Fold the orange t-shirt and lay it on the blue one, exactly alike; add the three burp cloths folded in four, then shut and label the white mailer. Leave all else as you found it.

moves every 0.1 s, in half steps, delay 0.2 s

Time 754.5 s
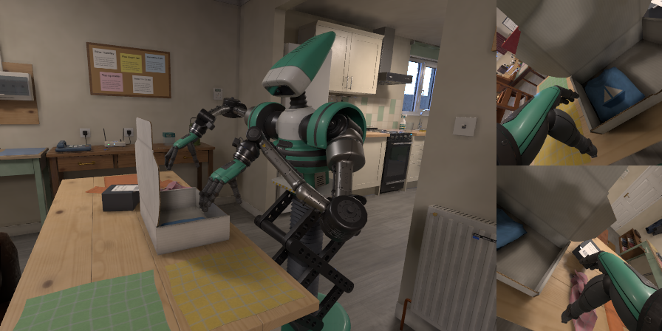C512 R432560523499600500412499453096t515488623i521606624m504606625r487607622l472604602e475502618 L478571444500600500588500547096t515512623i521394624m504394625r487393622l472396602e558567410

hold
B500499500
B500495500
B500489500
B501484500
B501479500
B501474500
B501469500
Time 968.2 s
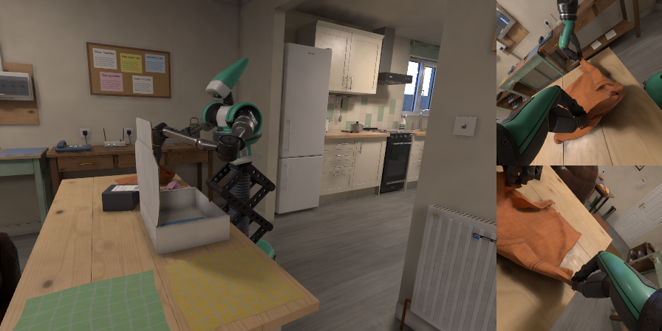C512 R356585646499600499432499427000t516541625i522553626m507552626r487547622l472549609e391552746 L384576584499600501565501424000t516460625i522447626m507449627r487453622l472451610e477545545

R494480499498506503500 L513486475502470504500
R494480499498504503500m498489494 L513486475502468504500
R494480499496504502500 L512488477503468502500
R494478499495506504500 L510488476502470504500
R492478498497506505500 L510488476502470504500
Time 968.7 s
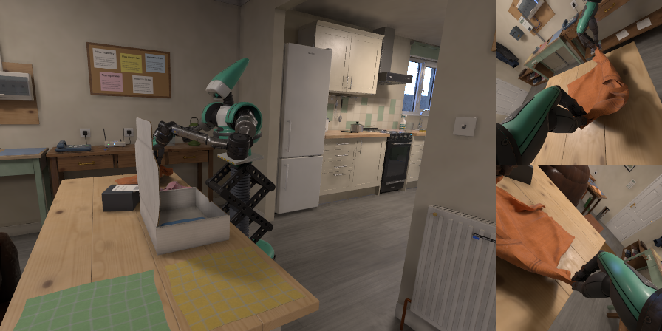C512 R355580645497600497428495431000t515541625i522553626m506552626r487547622l472549609e391552746 L387572577495600502584506447000t516460625i522447626m507449627r487453622l472451610e488542542

R493478496498506503500 L512488477502468504500
R495480497496504502500 L509488477501468505500
R495480497495504504500 L508488479500470507500
R494482499496506507500 L507488481500472507500
R494482499495506509500 L507488481500472507500
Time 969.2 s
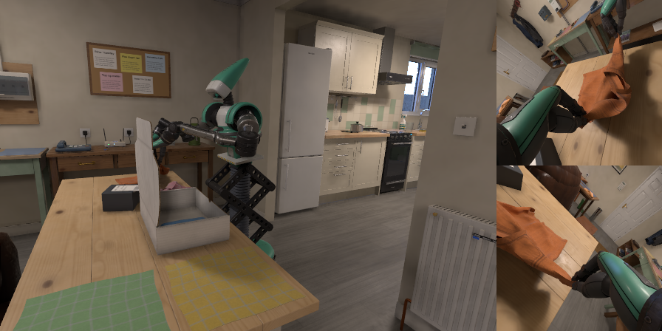C512 R353574645493600493425490435000t515541625i523553627m505551625r487547622l472549609e390551745 L389569571490599502596511474000t516459625i522447626m507449627r487453622l472451610e497538541

R494482499494504506500 L507490481499472506500
R494482499494504506500 L506490483498474508500
R493482496496504507500 L505490484499474509500
R495484497497504505500 L504492486500474507500
R495486497495504504500 L504492486499476506500
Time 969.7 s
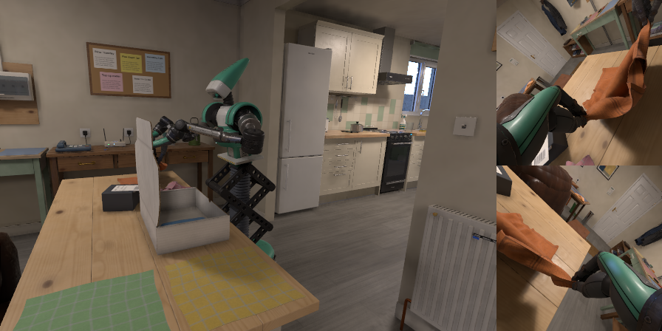C512 R351569644486598489423482439000t515541625i523553626m505551625r487547622l472549609e390551745 L391566565482598498598518499000t516459625i522447626m507449627r487453622l472451610e503535540

R494486499495504504500 L502492485499478506500
R494486499497504505500 L503494488500480504500
R494486499497504505500 L502494489500480504500e501494498
R495488497497504505500 L502494489500482504500
R497490498497502505500 L501494491500484504500
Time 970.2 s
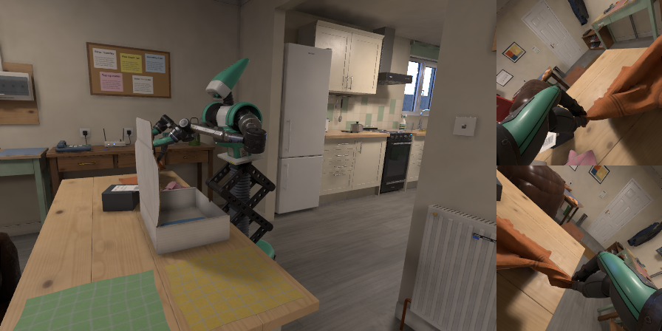C512 R349565643481597486422477443000t515542625i523553626m505551625r487547622l472549609e389551744 L391564562477597494595523520000t516459625i522447626m507449627r487453622l472451610e505535541

R498494499 L500496496
hold
hold
hold
hold
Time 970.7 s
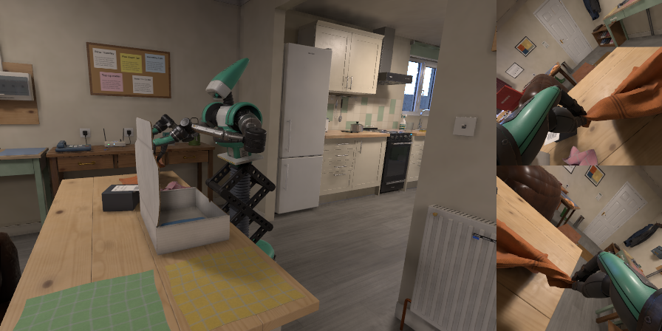C512 R348563643479596485421474444000t515542625i523553626m505551625r487547622l472549609e389551744 L391563560475597492592526529000t516459625i522447626m507449627r487453622l472451610e505534540

hold
hold
hold
hold
hold
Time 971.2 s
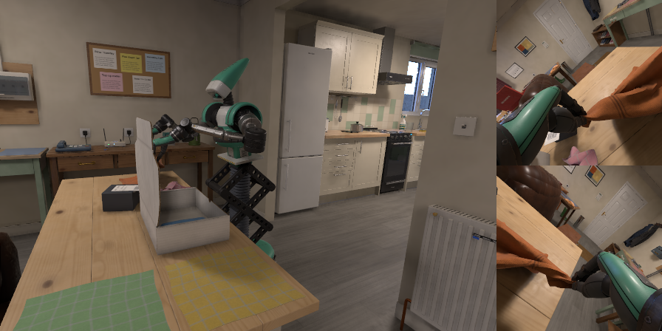C512 R348563643479596485422474444000t515542625i523553626m505551625r487547622l472549609e389551744 L391563560475597492592526528000t516459625i522447626m507449627r487453622l472451610e505534540

hold
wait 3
R500496500 L498498499500498500500
R490486497499502502500 L491486495500498504500
R482474491495502504500 L483474490499498506500
R476466490494502506500 L477466488498496508500
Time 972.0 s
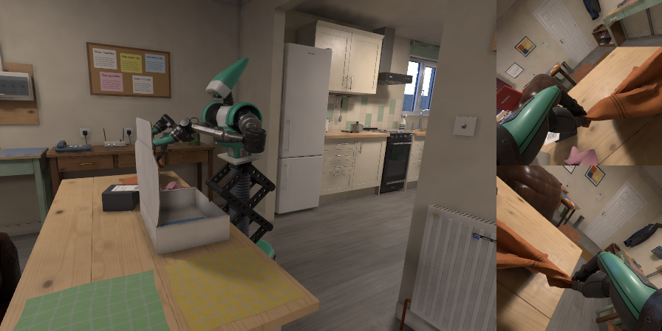C512 R348563643479596485422474444000t515542625i523553626m505551625r487547622l472549609e389551744 L391563560475597492592526529000t516459625i522447626m507449627r487453622l472451610e505534540

R472462488496502507500 L472462488498496508500
R469460486495502509500e484490481 L467458485495496509500
R465458484495502509500e484488481 L464458483495496509500
R462458482495502509500 L462458482495496511500
R460458481492502509500 L460458481495494511500
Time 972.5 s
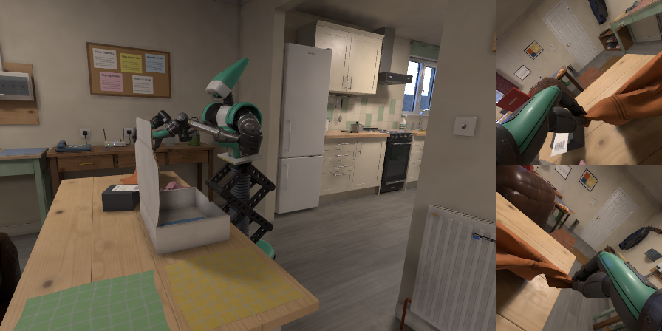C512 R341554639473594481422467447000t515542625i523553626m505551625r487547622l472549609e386550740 L384554557469594489589533531000t516459625i522447626m507449627r487453622l472451610e499536540

R459460480492502509500 L459460480495494511500
R454460479494502510500 L455460478497496510500
R452462478495502509500 L453464476498498508500
R452466478496502507500 L453466476498498508500
R455468478497502505500 L453468476496498507500
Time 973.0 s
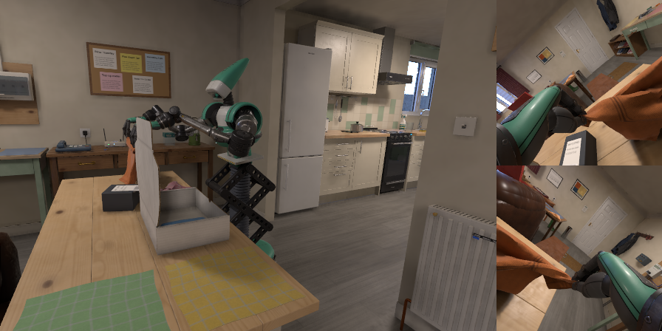C512 R329543634465591477424458450000t515542625i523553626m505551625r487547622l472549609e382548732 L372543551461591484584542533000t516459625i522447626m507449627r487453622l472451610e488538541

R455470478497502505500 L455470478496498507500
R456474480496502507500 L457474479498498508500
R459478482 L460478481
R464480483497500505500 L465480481497500505500
R469484486 L470484484e476490504
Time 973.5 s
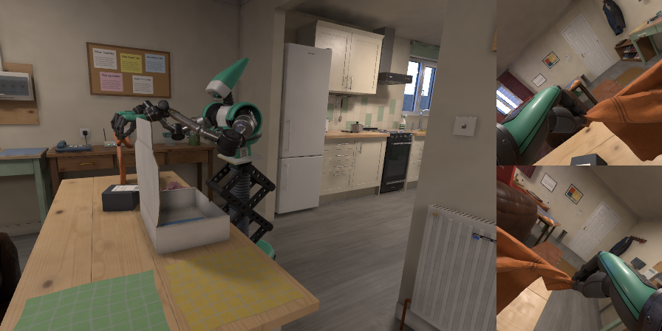C512 R316535628460588475426453453000t515542625i523553626m505551625r487547622l472549609e378545723 L359535545456588482581548534000t516459625i522447626m507449627r487453622l472451610e477538543

R482490491 L482490491
hold
R502498501499500502500
hold
hold
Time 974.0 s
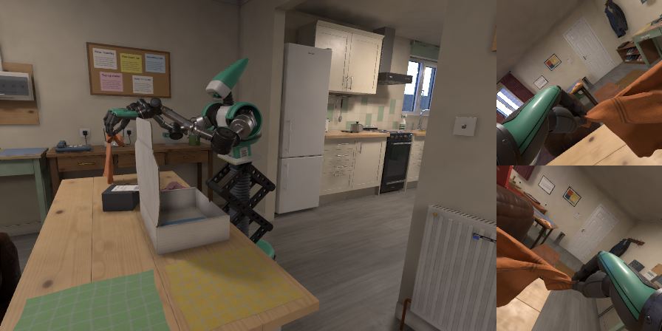C512 R309531625459587474427451453000t515542625i523553626m505551625r487547622l472549609e376543718 L352531542454587481580550533000t516459625i522447626m507449627r487453622l472451610e471537544

hold
hold
hold
hold
hold
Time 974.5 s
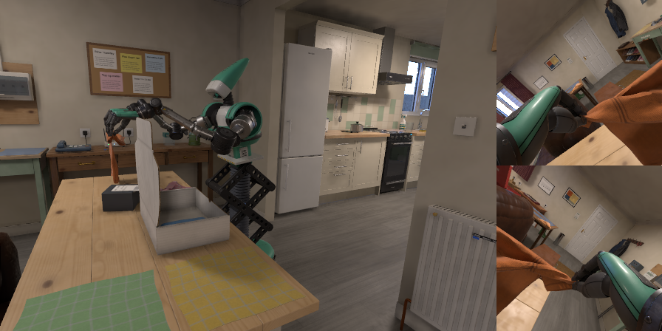C512 R309531625458587473427450453000t515542625i523553626m505551625r487547622l472549609e376544718 L352531542454587481580550533000t516459625i522447626m507449627r487453622l472451610e471537544

hold
hold
hold
hold
hold
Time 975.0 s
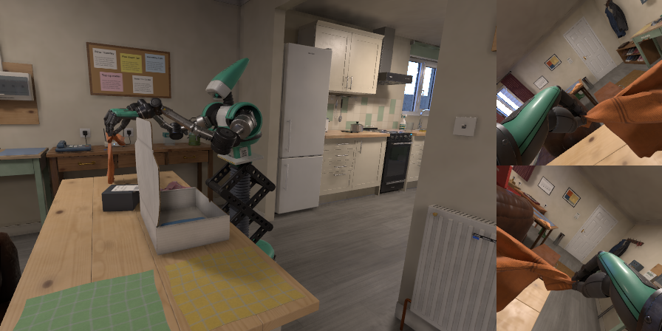C512 R309531625458587473427450453000t515542625i523553626m505551625r487547622l472549609e376544718 L352531542454587481580550533000t516459625i522447626m507449627r487453622l472451610e471537544

hold
hold
hold
hold
hold
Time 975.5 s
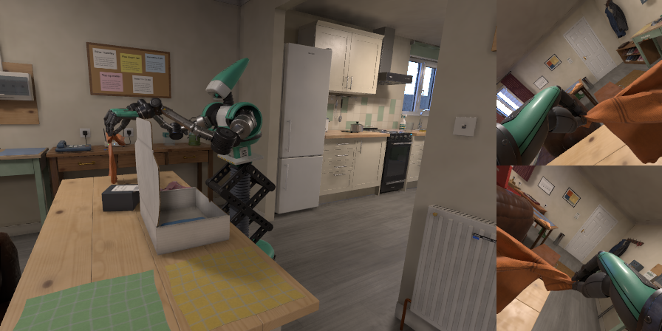C512 R309531625458587473427450453000t515542625i523553626m505551625r487547622l472549609e376544718 L353531542454587481580550533000t516459625i522447626m507449627r487453622l472451610e471537544

hold
hold
hold
hold
hold
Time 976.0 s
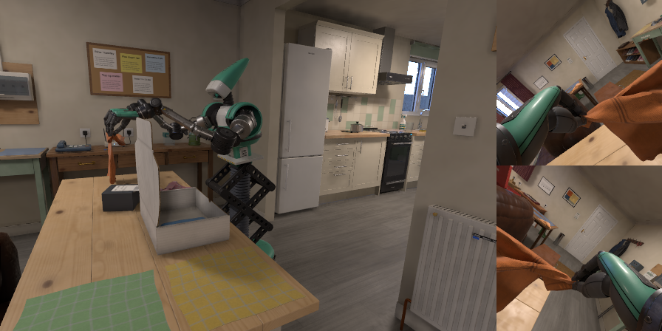C512 R309531625458587473427450453000t515542625i523553626m505551625r487547622l472549609e376544718 L353531542454587481580550533000t516459625i522447626m507449627r487453622l472451610e471537544

hold
hold
R487508499 L485508498
R471516498 L472518497
R468524499 L468524499
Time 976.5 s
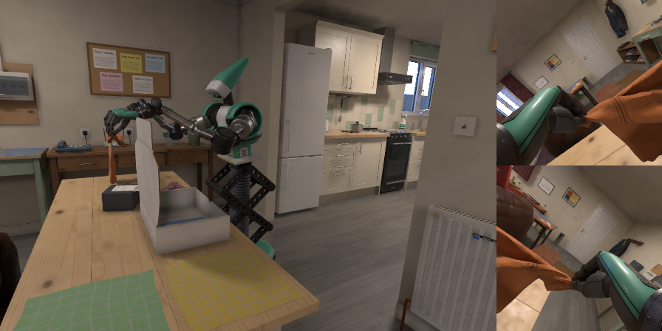C512 R309531625458587473427450453000t515542625i523553626m505551625r487547622l472549609e376544718 L352531542454587481580550533000t516459625i522447626m507449627r487453622l472451610e471537544

R474526501 L474526501
R487530502500502500500e503506507 L490528501
R501532503 L502532504500498500500
R512534507501500498500 L512536507501498498500
R521538512503500495500 L519540511503500495500
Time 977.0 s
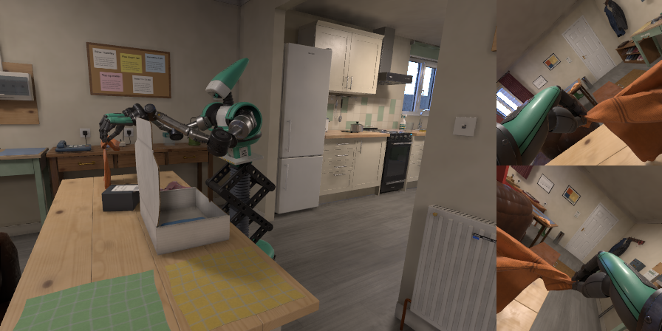C512 R303539625458587474426451454000t515542625i523553626m505551625r487547622l472549609e377545717 L346539542454587481580550533000t516459625i522447626m507449627r487453622l472451610e467539547

R525542513503500495500 L525540513503500495500
R528540515503500495500 L529540513500500496500
R532538517503500495500 L533538515501500494500
R535536516502500497500 L535538516503500495500
R536538517503500495500 L536538517503500495500e535504493
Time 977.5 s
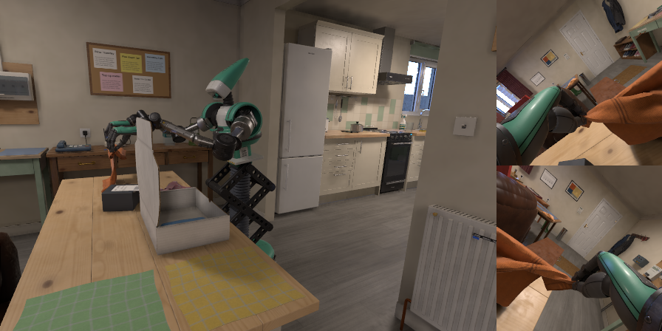C512 R309550628462589476425455453000t515542625i523553626m505551625r487547622l472549609e379549723 L352550545458589482582546534000t516459625i522447626m507449627r487453622l472451610e472543546

R538540518504500493500 L538538518503500495500
R538538518504500493500 L540538519504500493500
R540538519504500493500 L540540519502500492500
R540538519504500493500 L541538518502500492500
R540538519504500493500 L541536518502500492500
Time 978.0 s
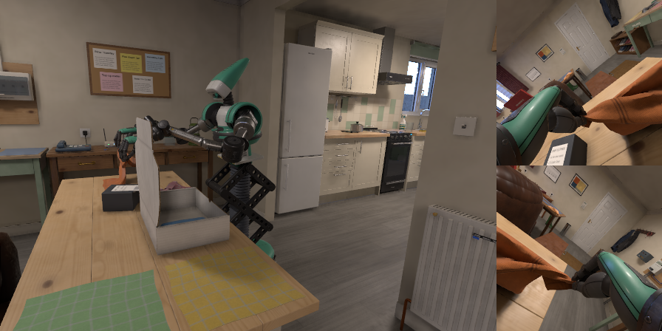C512 R319561633466591478422460452000t515542625i523553626m505551625r487547622l472549609e384553730 L363561550462591485584541536000t516459625i522447626m507449627r487453622l472451610e482545545

R542534519504500493500 L541534520504500493500
R544532520504500493500e513500529 L543534521504500493500
R543532521506500494500e512496531 L544530520502500492500
R543530521506500494500 L544528520502500492500
R544526520504498493500 L543528521504500493500
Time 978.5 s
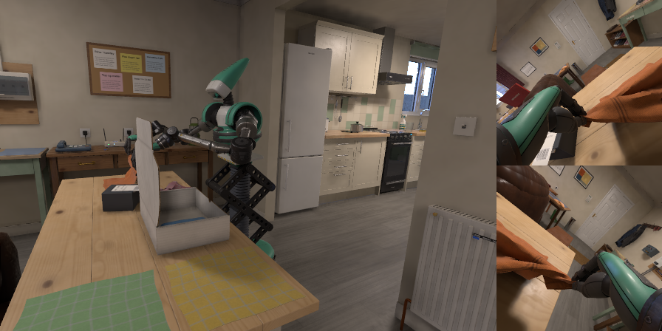C512 R331571638471594482420466450000t515542625i523553627m505551625r487547622l472549609e388555738 L374571555468594487586535537000t516459625i522447626m507449627r487453622l472451610e491546544

R544526520504500493500 L543526521504500493500
R543522521504500493500 L544522520502500492500
R541520520504500493500 L542518519502500492500
R540516519503500495500 L540516519503500495500
R540514519503500495500 L540514519503500495500
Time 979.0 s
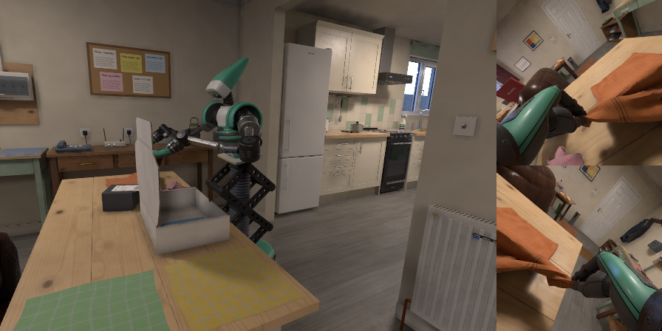C512 R343578643477596485419473449000t515542625i523553627m505551625r487547622l472549609e392555745 L387578560474596489588528537000t516459625i522447626m507449627r487453622l472451610e500544543

R538512518 L541512518
R538510518502500497500 L539510517500500496500
R536508517502500497500 L535508516500500496500
R532508517502500497500 L533508515502500497500
R530506516502500497500 L530506516502500497500
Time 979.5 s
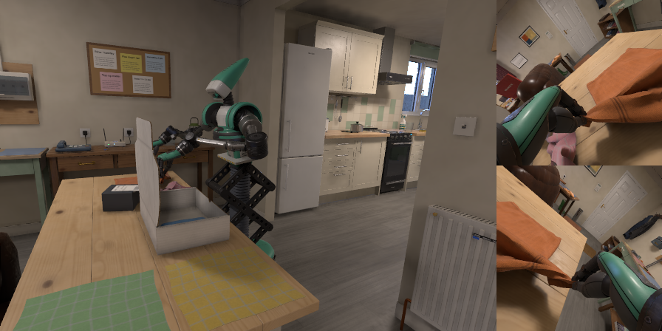C512 R354581648480597487418476448000t515542625i523553627m505551625r487547622l472549609e396554751 L397582565478597490589524538000t516459625i522447626m507449627r487453622l472451610e508540543

R527504514502500497500 L527504514502500497500
R516502508 L516502508
L506500501
hold
hold
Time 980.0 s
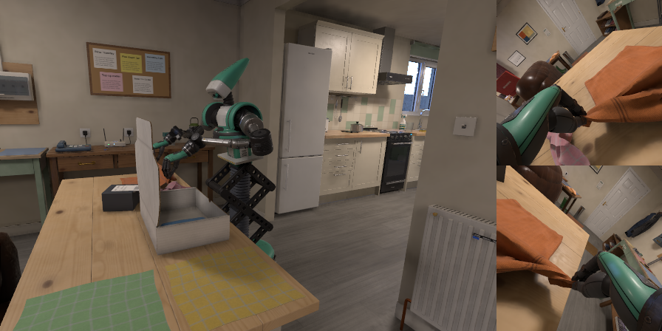C512 R361583651482598488417479448000t515542625i523553627m505551625r487547622l472549609e398552755 L404583569480598492590522538000t516459625i522447626m507449627r487453622l472451610e512537542

hold
hold
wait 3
R499506502 L496506500
R497512501501500503500 L491512499499502497500e489506498
R496516500500498504500 L487516499
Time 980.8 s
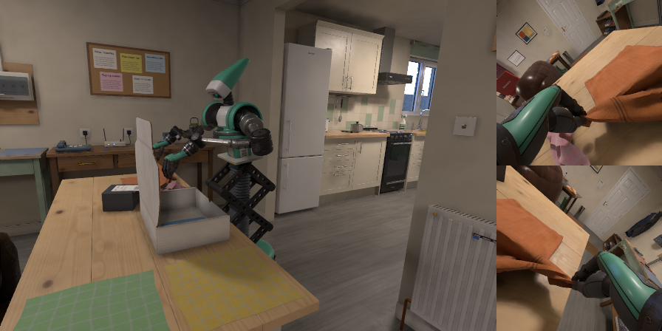C512 R361583651482598488417479448000t515542625i523553627m505551625r487547622l472549609e398552755 L404583568480598492590522538000t516459625i522447626m507449627r487453622l472451610e512536542

R496518500498498503500 L485516498
R496518500497500505500 L483518497
R494518499496500507500 L480518498
R494518499496500507500 L479516496
R491518499496500507500 L476516497
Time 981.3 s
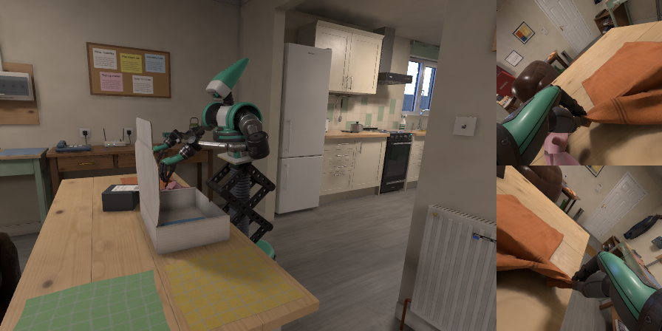C512 R359588651478597487418475448000t515542625i523553627m505551625r487547622l472549609e400553756 L400588568481598492591520537000t516459625i522447626m507449627r487453622l472451610e509540543

R491514499494500506500 L476514497
R492514498494500506500 L476514497
R492512498496500507500 L476512497
R492512498496500507500e502500501 L478510498
R492508498496500507500 L480506498
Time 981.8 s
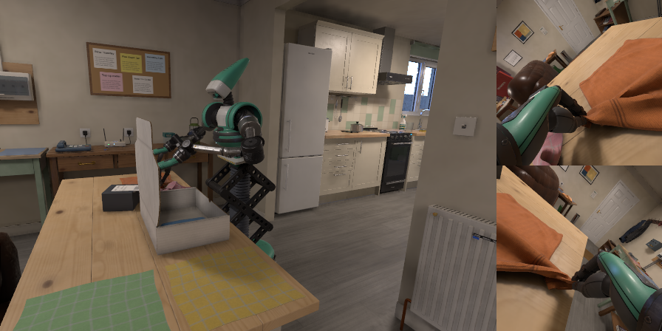C512 R357592650473595483420468449000t515542625i523553627m505551625r487547622l472549609e402555757 L393592567481598492591520537000t516459625i522447626m507449627r487453622l472451610e503546544

R494506499497500505500 L485506498
R497504501498500503500 L491504499
hold
hold
hold
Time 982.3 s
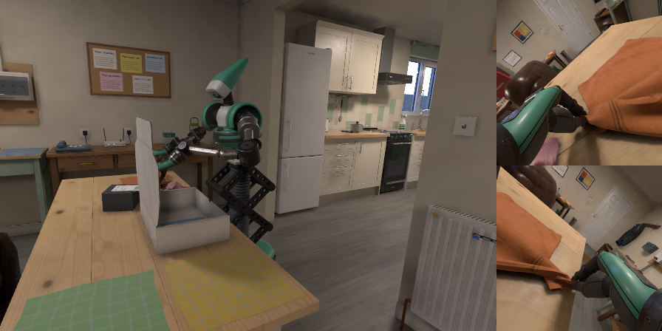C512 R355594650468593480422463450000t515542625i523553627m505551625r487547622l472549609e403555757 L389594567481598492591520537000t516459625i522447626m507449627r487453622l472451610e499549545

hold
Rr500501500 L500498500t504461478i497523488
R500498500t503525487i497487494m499498497r499508501l498507501 Lt502474487i498513494m498505495r499493501l498494501
R500496500t501497497i499509500m499515500r498524503l497517502 L500496500t500502497i499491500m498487499r499481501l498481501
R500496500t500476500i499521499m499525500r499531501l499524501 L501496498t499524500i499479500m498475499r500472500l499473500
R500496500t501471500i500521499m500524500r501520499l501523499 L501496498t500529500i500479499m499475500r500478500
R500496500i500519499m500516500r502507497l502515498 L500496500i500481498m499483499r501490499l501488499
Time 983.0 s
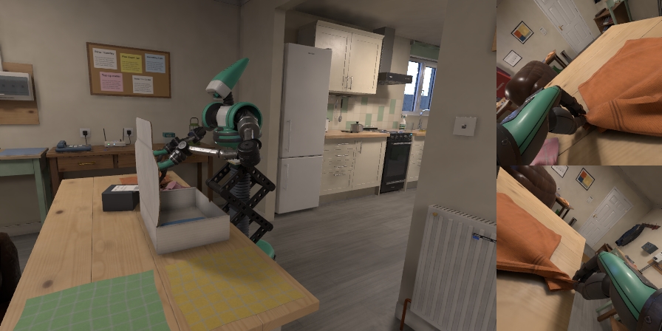C512 R355593650468593480422463450000t515542623i521557626m504558625r486561624l470560611e403555757 L389593567481598492591520537000t515458623i521443626m505443626r486441623l470440611e499549545

R500496500t500490499i500509499m500506500r501504498l502508498 L500496500t500510500i500492499r501494499l502493499
Rt500498500i500503500 L500496500m500499500
R500498500 Lt500499500
Rl500501500
hold
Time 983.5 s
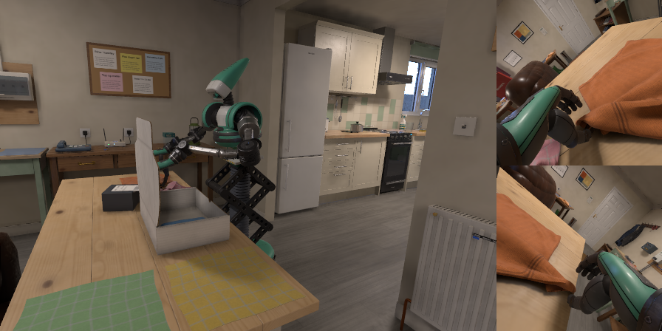C512 R355593650468593480422463450048t515515624i521578625m504578625r487578622l473580609e403555757 L389593566481598492591520537048t515485625i521422625m504422625r488422622l473420609e499549545

hold
R501474498502494497500t500499500i500501500m500501500r500501500l500501500 L501474503501508498500t500501500i500499500m500499500r500499500l500499500
R500448496504486493500t500494500i500507500m500506500r500507500l500507500 L500448504502516497500t500507500i500494500m500494500r500493500l500494500
R499444495505480491500t500488500i500512500m500512500r500512500l500511500 L499444506502520497500t500512500i500488500m500488500r500488500l500491500
R496454491505478491500t500484500i500516500m500516500r500516500l500513498 L499454509502522497500t500516500i500484500m500484500r500484500l500488498
R495462485506474494500t500482500i500514500m500517500r501514500l500513496 L498462511500524496500t500518500i500482500m500482500r500483500l500488496
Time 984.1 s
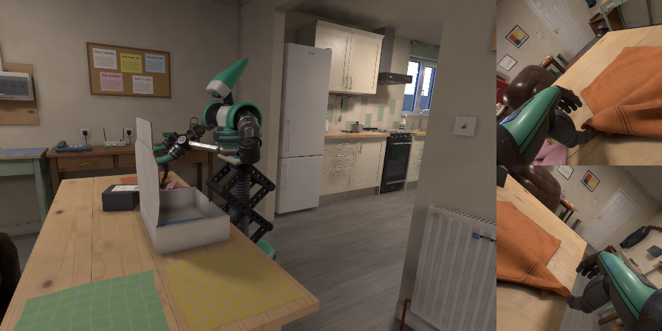C512 R355586649473594480424466444054t515513624i521581626m504581625r487582622l473585609e401551758 L389586567482598494593519530054t515487624i521419625m504419626r488418622l473416609e500546544

R493470481505472496500m500512500r500511500l500509496 L499470513500528496500i500488500l500490496
R489474475505470496500i500507500r500507500 L500476519500530496500
R489476468505468496500 L502476524500532496500l499495497
R487476459505466496500 L502478527500534496500
R484480453507466497500l499503499 L501480529500534496500
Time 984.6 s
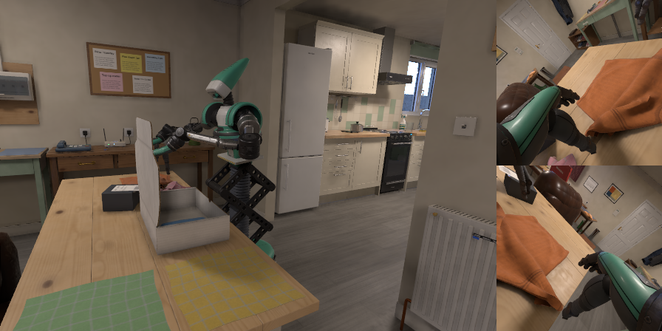C512 R353577644483596480440473424093t515492624i521600626m504601625r487601622l473598606e395545756 L389577571485599498599515506094t515508624i521399626m504399626r488399622l472401605e499541542

R483482447507464497500 L501484533500536496500l500501501
R483486447506464494500 L502488536500536496500
R484490446506464494500 L501490533500536496500l501502501
R485494447507462497500 L501494533500538496500l500499500e475500499
R489496449507462500500 L499498532500538496500e472500500
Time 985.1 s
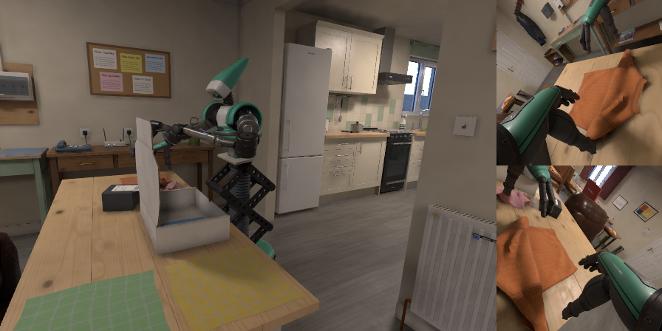C512 R349573631494598482468481407094t515492624i521601626m504601625r487601622l472601604e386547743 L390572580490599502596510472094t515508624i521399626m504399626r488399622l472400605e496540541

R491498450508464502500 L498500534499536495500
R492498448508464502500 L498498534498536496500
R492500448508466502500 L498498534497536498500
R493498449508468502500 L497500531498534496500
R494498452508468502500 L497500528498532496500
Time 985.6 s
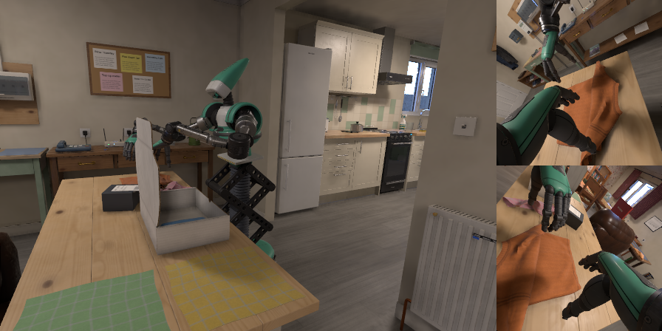C512 R346572617500599488502488401094t515492624i521601626m504601625r487601622l472601604e378547722 L390572590495600503580506441094t515508624i521399626m504399626r488399622l472399604e488541542

R494498452508470502500 L497498528499530497500
R496498453506472501500 L497500528499528497500
R496498456506474501500 L498500527497526498500
R496498460506474501500 L496498526497524498500
R497498463505476503500 L497498524498522499500
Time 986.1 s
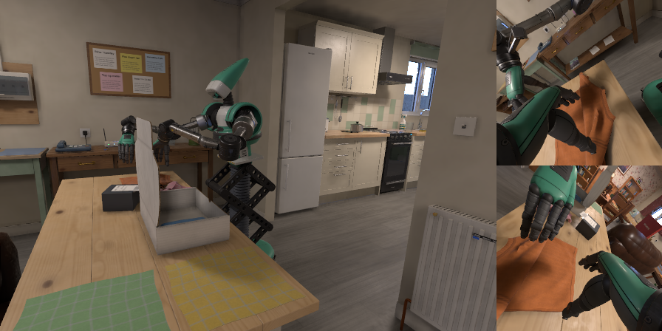C512 R345572604501600496530496405094t515492624i521601626m504601625r487601622l472601604e376542700 L389572597499600502560502420094t515508624i521399626m504399626r488399622l472399604e478543545

R498500468503482502500 L498498520498520499500
R500500481502490501500 L498500511498512499500
L500500504
hold
R499498502
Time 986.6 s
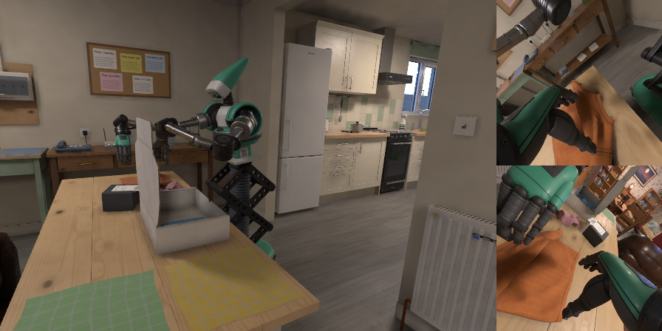C512 R344572596500600500546500411094t515492624i521601626m504601625r487601622l472601604e378535682 L388572602500600500546500411094t515508624i521399626m504399626r488399622l472399604e471544547

R501500498 L501500503t500498500i500502500m500502500r500502500
R509508489 L502508513t500492500i500505500m500507500r500504500l500504502
R515516479 L503518523t500496500m500509500r500504500l500506503
R520524475 L504524528t500496500i500504500m500504500r500504500l500506503
R521530473 L505530531t500496500i500504500m500504500r500504500l500502501
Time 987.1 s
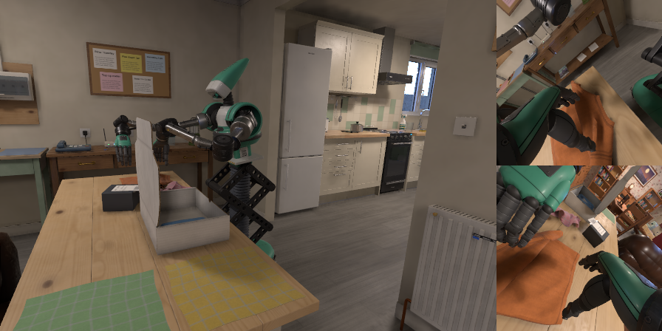C512 R345574594500600500546500411094t515492624i521601626m504601625r487601622l472601604e378535682 L389573604500600500546500411085t515503625i521403626m504403626r488402622l472401605e471545547

R521536473 L505536531i500504500r500504500l501502501
R520538475 L505540526i500501500m500502499r500503500
R517542480 L504540521t500486500i500507500m500505499
R514544485 L502542515t500498500i500501500m500501500
R510544487 L504544509t500502500m500499501
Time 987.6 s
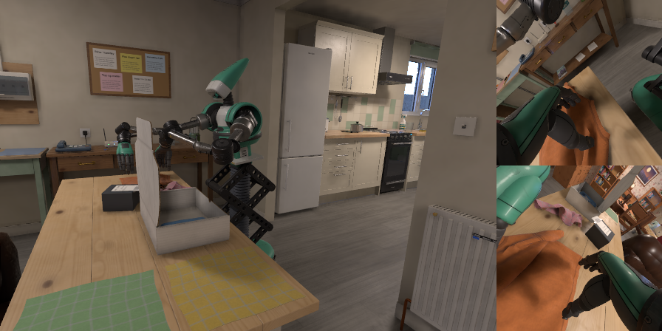C512 R350582588500600500546500411094t515492624i521601626m504601625r487601622l472601604e382538677 L390582611500600500546500411075t515498625i521407626m504408626r488407622l472406607e470549550

R507540492 L503544507
R505538496 L501538503m500499500e505508503
R504534498 L502532501e503504502
R501520498 L502520501
hold
